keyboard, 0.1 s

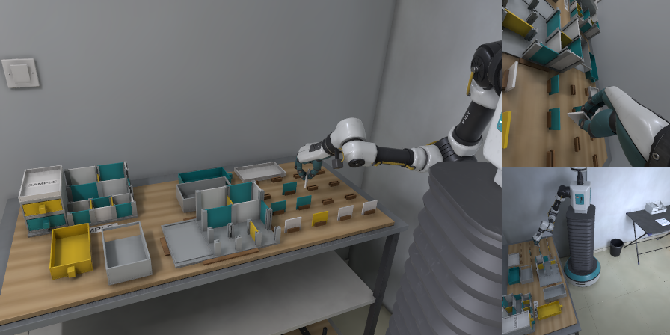R 200 557 1076, 6 93 37, -96 -4 28, 0, tips 16 40 124, 24 54 125, 7 54 125, -10 43 56, -22 42 50. Base. Camera 692, 2 44 90, 100 -3 0

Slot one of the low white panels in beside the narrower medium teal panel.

B -1 0 0.2
